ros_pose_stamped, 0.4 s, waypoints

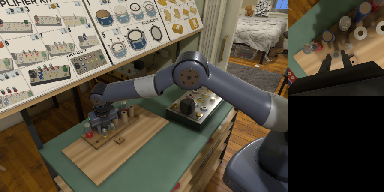R 608 422 68, 25 -2 -97, -5 -100 1, 33. Base. Camera -27 611 647, 71 -46 -54, -56 -83 -2
pose: {position: {x: 0.6084, y: 0.4224, z: 0.0678}, orientation: {x: 0.992, y: -0.024, z: 0.127, w: 0.006}}
gripper: {position: 0.0331}
base: {forward: 0.0000, left: 0.0000, turn_left: 0.000}

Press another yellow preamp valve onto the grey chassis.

pose: {position: {x: 0.6086, y: 0.4228, z: 0.0483}, orientation: {x: 0.992, y: -0.024, z: 0.127, w: 0.005}}
